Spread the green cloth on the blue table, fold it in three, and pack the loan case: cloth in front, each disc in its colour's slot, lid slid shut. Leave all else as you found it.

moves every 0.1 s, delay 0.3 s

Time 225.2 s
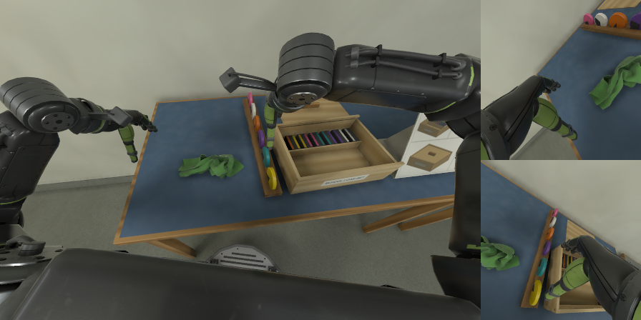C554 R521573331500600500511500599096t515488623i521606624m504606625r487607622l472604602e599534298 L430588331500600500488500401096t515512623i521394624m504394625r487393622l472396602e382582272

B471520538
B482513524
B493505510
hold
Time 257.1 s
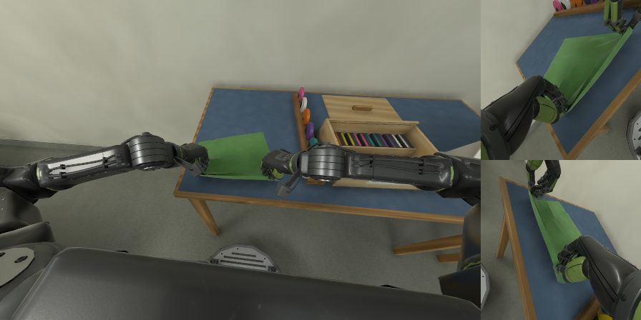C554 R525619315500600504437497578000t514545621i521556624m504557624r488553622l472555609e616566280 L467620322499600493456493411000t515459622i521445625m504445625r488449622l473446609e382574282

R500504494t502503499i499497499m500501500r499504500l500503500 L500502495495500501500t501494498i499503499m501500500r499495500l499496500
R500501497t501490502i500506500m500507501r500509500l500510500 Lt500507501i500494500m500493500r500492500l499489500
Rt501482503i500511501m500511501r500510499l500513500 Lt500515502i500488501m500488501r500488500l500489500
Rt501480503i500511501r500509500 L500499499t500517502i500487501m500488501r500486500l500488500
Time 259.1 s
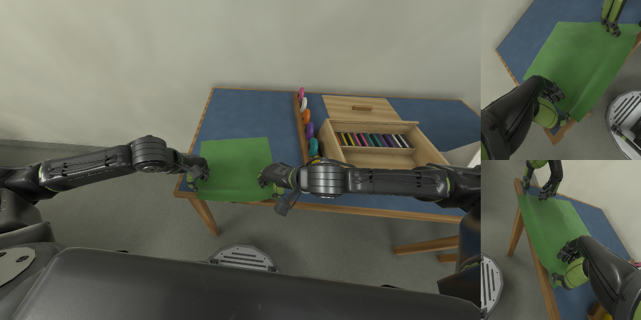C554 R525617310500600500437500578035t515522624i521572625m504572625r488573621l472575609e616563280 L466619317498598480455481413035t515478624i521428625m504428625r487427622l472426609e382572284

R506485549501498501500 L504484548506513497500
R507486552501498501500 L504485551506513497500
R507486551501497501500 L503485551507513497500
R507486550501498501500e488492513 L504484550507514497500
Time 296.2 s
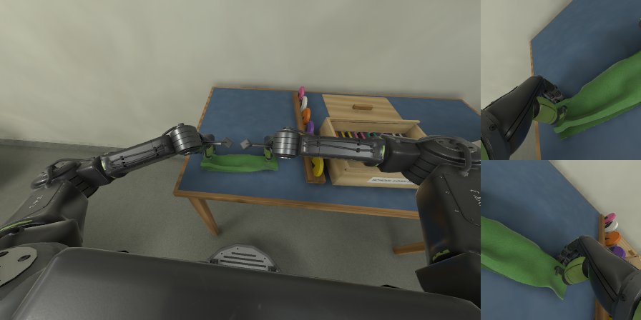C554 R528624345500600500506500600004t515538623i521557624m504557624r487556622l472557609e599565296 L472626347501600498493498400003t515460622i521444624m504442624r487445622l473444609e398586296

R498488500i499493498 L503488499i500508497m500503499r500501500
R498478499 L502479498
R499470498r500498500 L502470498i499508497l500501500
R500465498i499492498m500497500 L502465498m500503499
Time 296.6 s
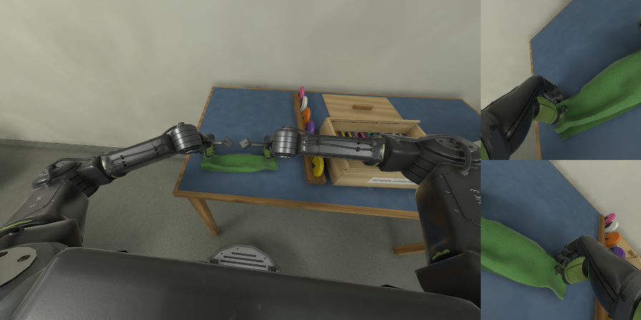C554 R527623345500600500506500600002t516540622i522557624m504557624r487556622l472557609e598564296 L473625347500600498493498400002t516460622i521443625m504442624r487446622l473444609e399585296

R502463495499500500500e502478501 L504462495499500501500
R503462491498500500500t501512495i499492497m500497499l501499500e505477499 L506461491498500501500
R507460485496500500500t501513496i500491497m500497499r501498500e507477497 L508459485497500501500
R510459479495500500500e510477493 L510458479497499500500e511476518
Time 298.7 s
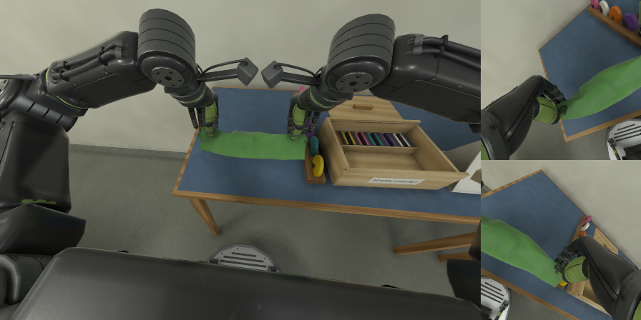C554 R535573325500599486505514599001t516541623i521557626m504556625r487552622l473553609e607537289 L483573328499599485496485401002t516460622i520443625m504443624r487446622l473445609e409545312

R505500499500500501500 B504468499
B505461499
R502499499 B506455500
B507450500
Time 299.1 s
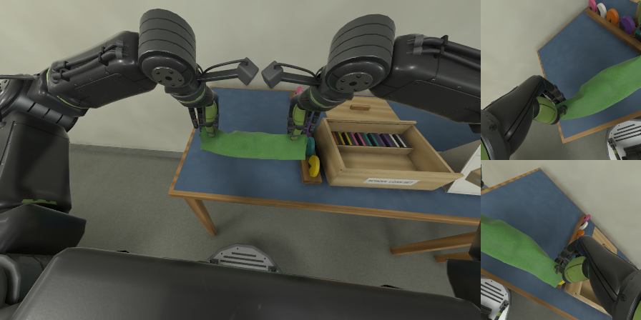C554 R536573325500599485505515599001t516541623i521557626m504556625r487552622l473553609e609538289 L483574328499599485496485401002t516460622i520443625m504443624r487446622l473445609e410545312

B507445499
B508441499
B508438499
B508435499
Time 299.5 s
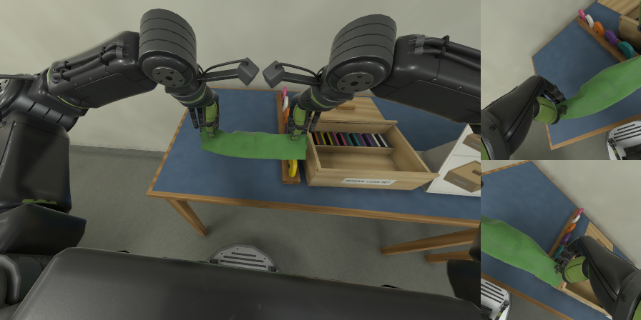C554 R535573325499599485505515599001t516541623i521557626m504556625r487552622l473553609e611537289 L483574328499599485496485401002t516460622i520443625m504443624r487446622l473445609e412545312

B509434499
B509434500
B508435500
B508437499
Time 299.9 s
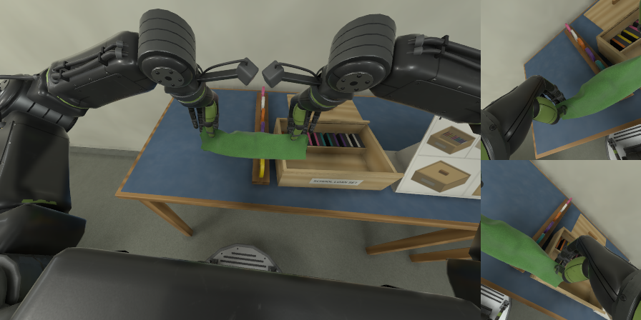C554 R535573325499599485505515599001t516541623i521557626m504556625r487552622l473553609e607537289 L483573328499599485496485401002t516460622i520443625m504443624r487446622l473445609e408545312

B508441499
B507444499
B507449500
B506455500
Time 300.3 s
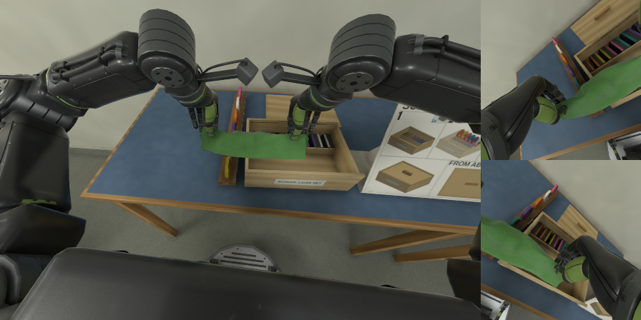C554 R535573325499599485505515599001t516541623i521557626m504556625r487552622l473553609e610537289 L482573328499599485496485401002t516460622i520443625m504443624r487446622l473445609e411545312

B505461499
B504468499
B503476500
B502484500
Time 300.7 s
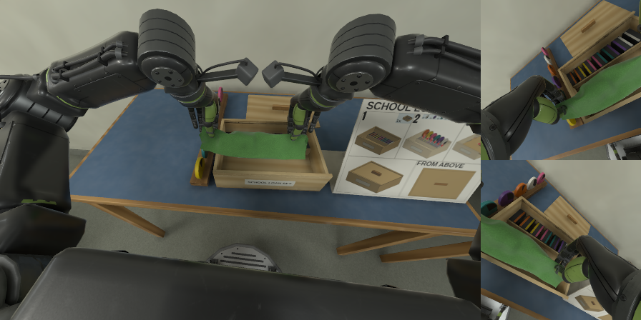C554 R535573325499599485505515599001t516541623i521557626m504556625r487552622l473553609e606537289 L482573328499599485496485401002t516460622i520443625m504443624r487446622l473445609e407545312

B501492500
hold
hold
hold
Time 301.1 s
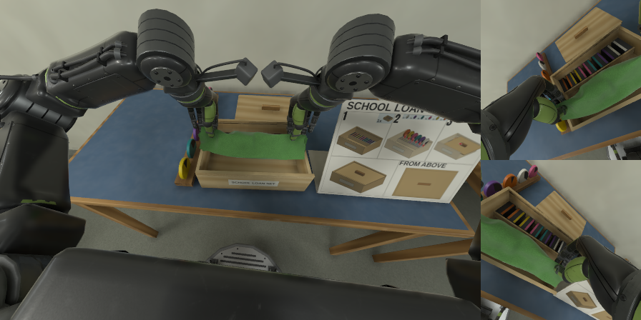C554 R535573325499599485505515599001t516541623i521557626m504556625r487552622l473553609e606537289 L482573328499599485496485401002t516460622i520443625m504443624r487446622l473445609e407545312

hold
R501500499 L501500499e499496499
R502505499 L502505498e496493498
R502511498 L502512498499500500500e497494498
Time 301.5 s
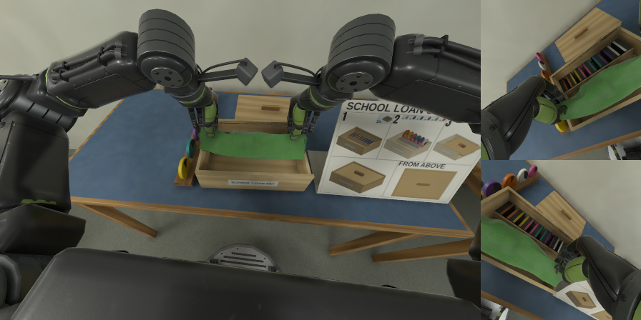C554 R535573325499599485505515599001t516541623i521557626m504556625r487552622l473553609e607537289 L483574328499599485496485401002t516460622i520443625m504443624r487446622l473445609e409545312

R503521497499500500500 L503523497e497497498
R504528497498499500500 L504530497499500499500e497502498
R504533496498499500500 L504534496499500499500
R502533497 L503534496498500500500
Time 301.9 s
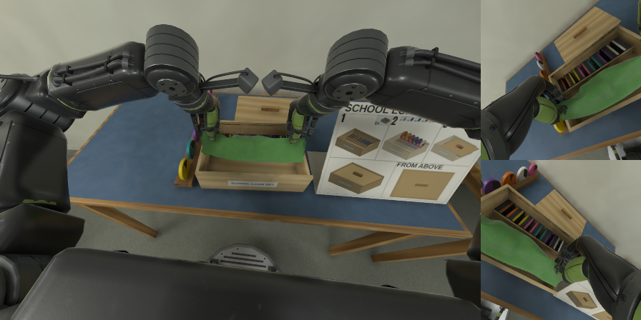C554 R536580325499599485505515599001t516541623i521557626m504556625r487552622l473553609e609541288 L483581327499599484496484401002t516460622i520443625m504443624r487446622l473445609e407544311

R501532497 L501534497499500500500
R500531498500500501500 L500532498
R500529501501500501500 L500528501502500500500
R500526504503500500500 L500525505503500500500
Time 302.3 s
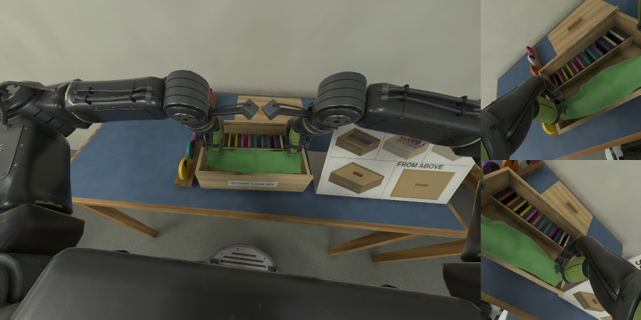C554 R537593324500599483504517598001t516541623i521556626m504556625r487552622l473553609e610549287 L485594326499598482496482402002t516460622i520443625m504443624r487446622l473445609e407551311

R500521510505500500500e499509500 L501522510504500499500
R500519515506500500500 L501519514505500499500
R500517517506500500500 L500517517507500499500
R500517516506500500500 L500517518507499500500
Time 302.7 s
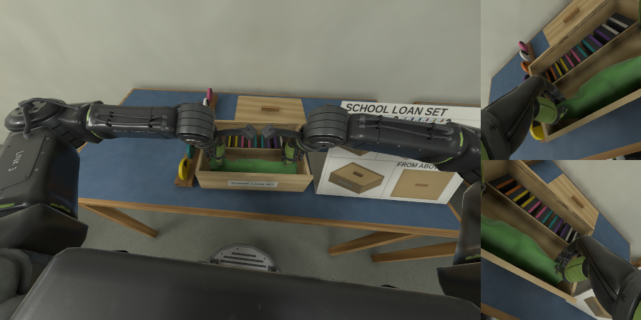C554 R537607326499599486504514599001t516541623i521556626m504556625r487552622l473553609e611555287 L485608329499599486495486401002t516460622i520443625m504443624r487446622l473445609e406558311

R500517516507500500500 L501517517506499500500
R501517515506500500500 L501517515506500499500
R501516513504500500500 L501515512505500499500
R500513511504500500500 L500513510
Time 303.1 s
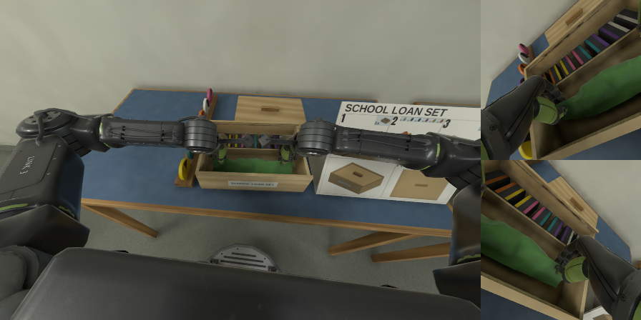C554 R537614333500600494504506600001t516541623i521557626m504556625r487552622l473553609e610560287 L485615336499600494496494400002t516460622i520443625m504443624r487446622l473445609e407562310

R500510507 L501510507502500500500
R500506504 L500506505
R500503501 L500503502t501487495i500509497
Rr500499499 Lm500502499r500501500
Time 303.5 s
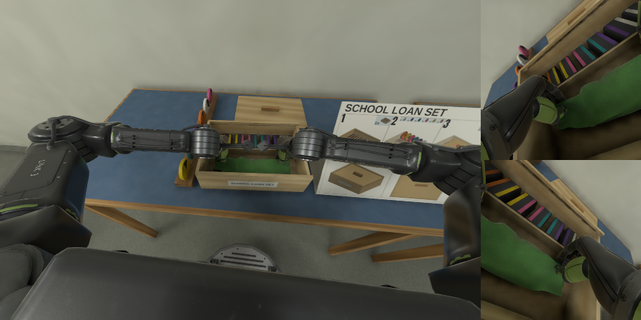C554 R538621340500600500504500600001t516541623i521557626m504556625r487552622l473553609e609564287 L485622342500600500496500400002t516460622i520443625m504443624r487446622l473445609e407566310

hold
hold
Rr500499500 Lt501486495
hold
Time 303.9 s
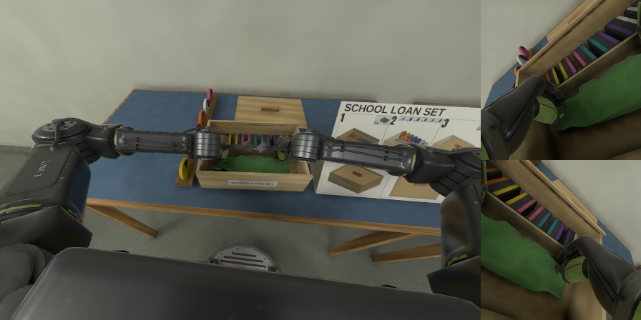C554 R538622341500600502504498600000t516540623i521557626m504555625r487551622l473553609e608565288 L485623343500600502495502400001t516460623i521443625m504445624r487447622l473445609e407566311

hold
R500501500t501514495i499490496r501500500 L499501500t501489496i499508497l500501500
R501501499t500507498i500494498m500499499r500503500l500503500 Lt501491497i500507498m501501500
R501501498t499496500i500502499m500504500r500509500l500507500 L499501499t501493498i500506498m501501500l499500500
R501501497t499493501i500504500m500505501 L498502497t500498499i500502499m500498500r500496500l500496500
R501501497t499489501i500508500m500509501r500509500l500507500 L499501496t499507501i500495500m500493501r500491500l500491500
R501501496499501500500m500510501r500506500l500508500 L499500496t499509501i500493500m500492501r500489500
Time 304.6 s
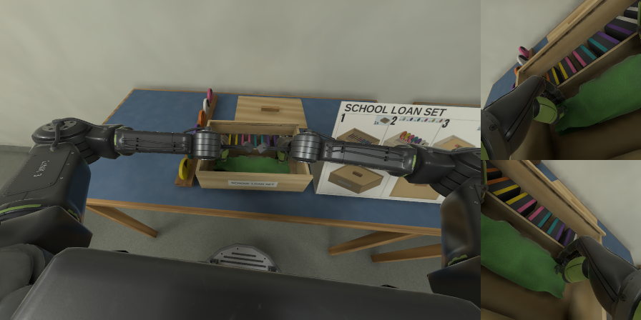C554 R538622340500600501504499600003t515538624i521557625m504556624r487556622l473557609e609565288 L485623342500600502496502400002t516461623i521443625m504444624r487447622l472446609e407566310

R501501496t500493500i500506500m500513501r500507500l500509500 L499500496t499513501i500490500m500489501r500491500l499489500
R501501496m499513501 L499500497t500508501i500494501m500490501r500493500l500492500
R501500497t500495500i500505500m499515501r500506500l500507500 L499500497t500507500i500494500m500488500r500493500l500492500
R501500498m499513501 L498499498m500488501
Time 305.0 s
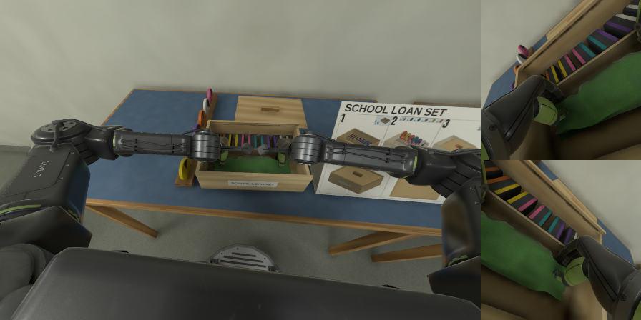C554 R538622338500600501505499600021t515528624i521565625m504563624r487565622l472567609e609565287 L485623341500600501495501400020t515471624i521435625m504437625r487436622l472434609e407567310

R502500498t500494500i500506500m499515500r500506500l500506500 L498499498t500505500i500494500m499487500r500494500l500494500
R502500498m500512500 L498500498t500504500m499489500
R502499498t500496500i500504500m500511500r500504500l500504500 L498500498499499500500t500505500i500496500m499489500r500496500l500496500
R501499498 L499500498
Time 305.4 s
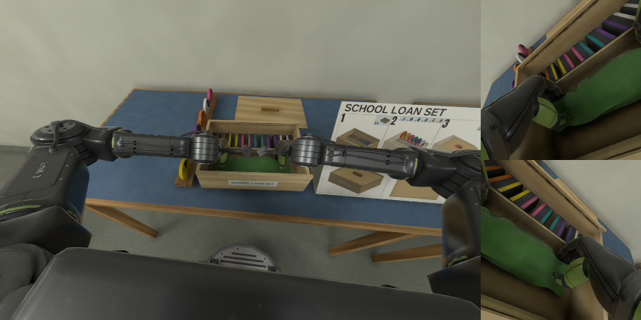C554 R538622337500600501504499600033t515524624i521570625m504573625r487571622l472573609e609566287 L484624339500600501495501400032t515476624i521430625m504428625r487429622l472427609e406567310

R501499499m500505501 L499499499m500495501
Rm500503501
Rm500501501 Lt501495500i500501500r500503500l500503500
Rt501505500i500498500m500502500r500498500l500498500 L499499500t501489499i500505500m500502500
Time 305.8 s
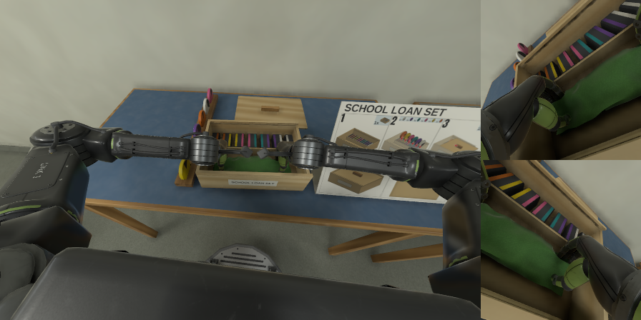C554 R538623336500600501504499600042t514520624i521574625m504581625r487575622l472577609e610566286 L484624338500600500496500400042t515481624i521426625m504420625r487425622l472424609e406567309

Rt501510499i500496500m500499500 Lt501484497i500508499m500504499
Rt501514497i500493499m500497499l500498500 Lt500504500i500498500m500505500r500498500l501497500
Ri500494499m500497500r500498500l500497500
R500497499t500491501i500504500m500495500r500502500l500502500 L500497499
R500493499m500495501 L500493499l500499500
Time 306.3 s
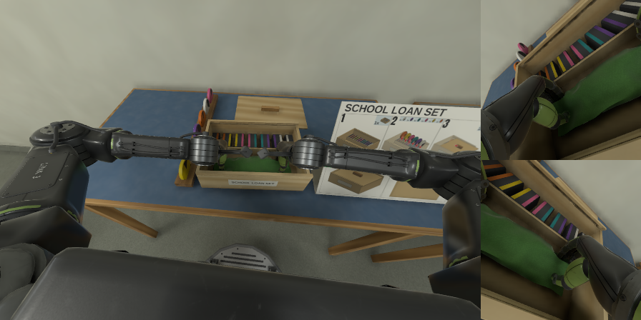C554 R538622336500600501505499600034t515526624i521571625m504579625r487573622l472575609e610566286 L484624338500600500496500400026t516469623i521432625m504423625r487428622l472426609e406567309

R500492499m500497501 L500492499
hold
Rm500501500
hold
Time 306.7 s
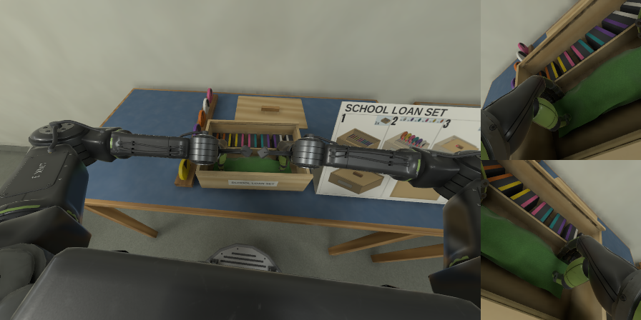C554 R538621336500600501505499600036t515522624i521573625m504574625r487574622l472576609e610565286 L484622338500600500496500400039t515480624i521426625m504426625r487426622l473423609e406566309

R500493499t500499500i500501500 L500493499t500501500r500499500
R499480499 L500480499
R499468499t500498500i500501500m500501500r500501500l500501500 L500469499501501500500t500502500i500499500m500499500r500499500l500499500
R500462500i500501500 L500462499
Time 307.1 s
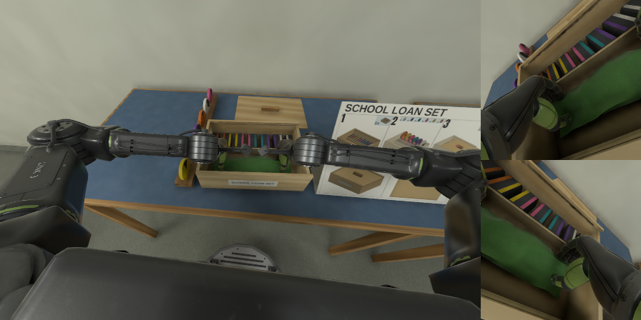C554 R538620336500600500505500600039t515520624i521574625m504574626r487575622l472577609e610564286 L484621338500600500496500400039t515480624i521426625m504426625r487425622l473423609e406566309

R500458501501500499500t500498500i500502500m500502500r500502500l500502500 L500458500501500500500t500502500i500498500m500498500r500498500l500498500e499479503
R500454501502500499500 L500454501502500500500e500476503
R500453501502499500500l500502500 L500453502503500500500e502475503
R500454502502500500500t500499500r500501500e500476501 L500455501m500499500e502476503
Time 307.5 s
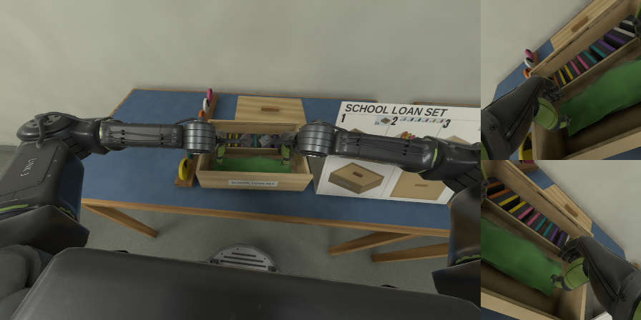C554 R538604336500600501505499600042t515518624i521575625m504575626r487576622l472578609e610557287 L484606339500600501496501400042t515482624i521425625m504425625r487424622l473422610e405559310

R500460502502500500500e498477501 L500461501502500500500
R500471501 L500471501
R500484500501500500500 L500483500
R500492500
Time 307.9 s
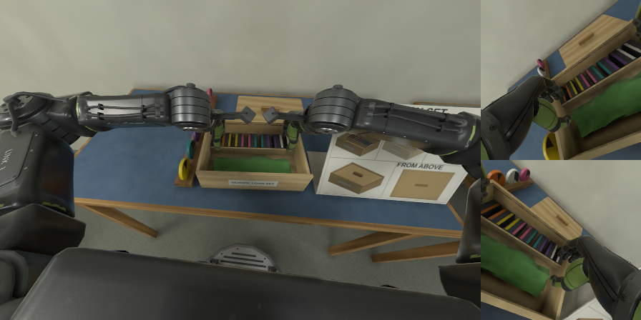C554 R538587337500600504505496600044t515517624i521577625m504577626r487577622l472579609e610547287 L484589340501600504496504400044t515483624i521424625m504423625r487423622l473421610e406549311

hold
R500499499
hold
hold
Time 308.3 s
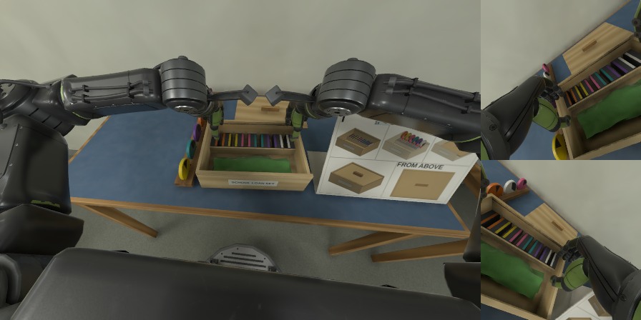C554 R538581338500600506504494600045t515517624i521577625m504577626r487577622l472580609e610544287 L484582340501600505496505400044t515483624i521424625m504423625r487423622l473421610e406547311

hold
L499499499
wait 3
Lt500501500i500498500
Lt500507502i500492502m500496501r501504498
Lt500516502i501485502m501487502r501519489l502514498
Lt500524500i502477500m501477501r502536466l505532485
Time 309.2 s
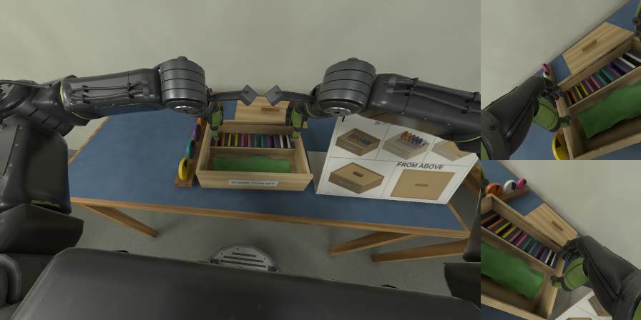C554 R538581338500600506504494600045t515517624i521577625m504577626r487577622l472580609e610544287 L484582340501600505496505400045t515483624i521422625m504423625r487423622l473421610e406547311

Lt500522497i502480497m502476499r502530455l506538463
Li501487497r502515459l504524456
Lr501502478l501507468
hold
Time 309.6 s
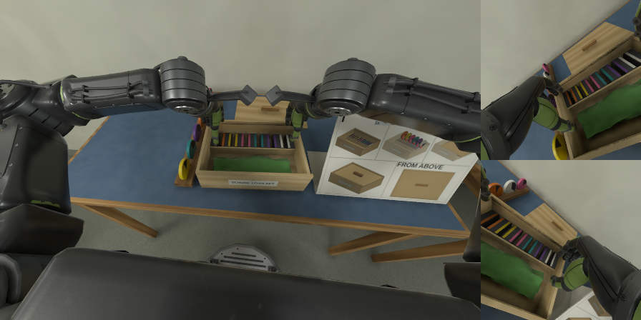C554 R538581338500600506504494600045t515517624i521577625m504577626r487577622l472580609e610544287 L484582340501600505496505400091t515506625i523399626m505401627r489458589l478454593e406547311

Lr500500498
Lr500500499l500500498
hold
hold
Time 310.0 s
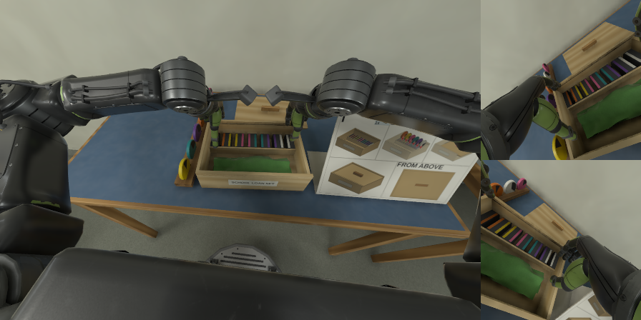C554 R538581338500600506504494600045t515517624i521577625m504577626r487577622l472580609e610544287 L484582340501600505496505400096t515512623i523394624m506394625r490460566l478461560e406547311

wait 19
R501498496499500500500 L498500502501503501500t500494502i500504501m500504500
R501497494498499500500 L496500506502507502500t500490502i500505501m500505500
R502496490497499499500 L493499512502512502500i500506501
R502496486496499499500 L491499516503516503500i500506500m500505500
R502495484495499500500 L489500519503519503500t500497500m500505500
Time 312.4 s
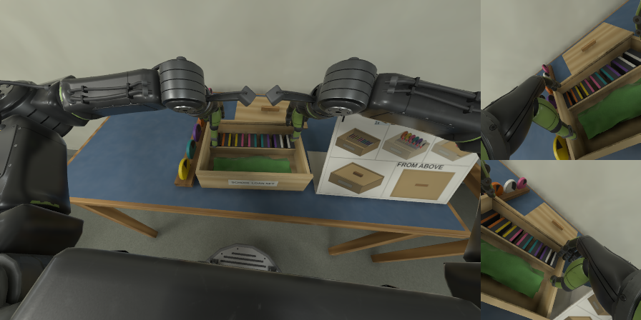C554 R539580336500600503504497600045t515517624i521577625m504577626r487577622l472580609e610544287 L483582342499600506488506401091t515505625i523399625m506398625r490460566l478461560e404547310

R503495484494498500500e502499497 L489500521503520503500i501504500m500510500e481502486
R504495484494498500500e505496495 L489499521504520503500t500497500i501505500m500505500e483501485
R504495483494499500500 L489499521504520503500t500492500i500505500m500505500
R504495483494499500500 L488500521504520503500i500505500m500505500
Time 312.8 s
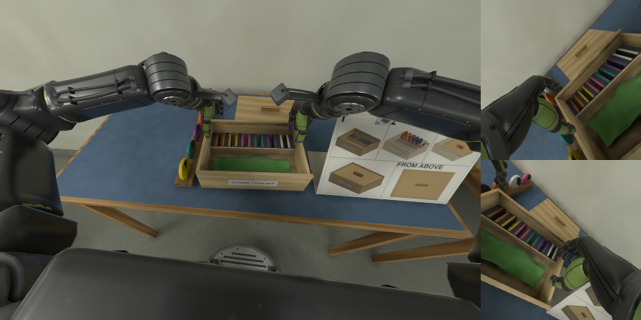C554 R540579330501600497502503600045t515517624i521577625m504577626r487577622l472580609e612543286 L479583350497599510464508407081t515501625i523404625m506405625r490460566l478461560e397548305

R504495483494498500500 L488499521504521503500t500493500i500505500
R504495484494498500500 L488499521504521504500t500498500i500505500m500505500
R504495484495498500500t500502500m500499500r500499500l500499500 L489499521504520504500t500493500i500505500m500505500
R505495484495498500500t500501500i500499500 L489500521504520503500t500498500i500505500m500505500
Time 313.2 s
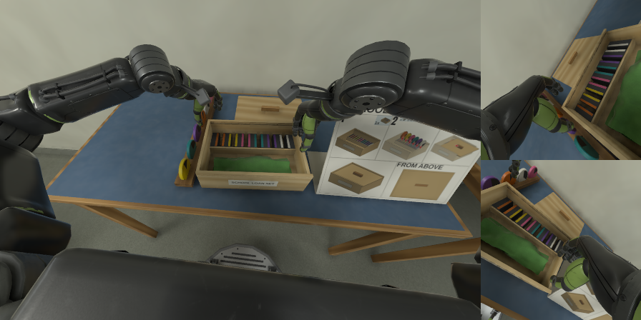C554 R541577323500599488500512599045t515517624i521577625m504577626r487577622l472580609e614541283 L474583360496599517437510423067t515493625i524411625m506411625r490460566l478461560e392550300

R508495484495499500500t500501500i500500501r500498500l500498500 L489501521504520503500t500493500i500505500m500505500
R513495486497499500500t500506499i500497500m500498499 L488504521504520504500t500498500i500505500m500505500
R519496487498498499500t500502500m500498500r500498500l500497500 L489507521504521504500t500492500i500510500m500506500
R524497488499498499500t500505499i500497499m500498499r500498500 L488509521504521504500t500492500i500505500m500505500
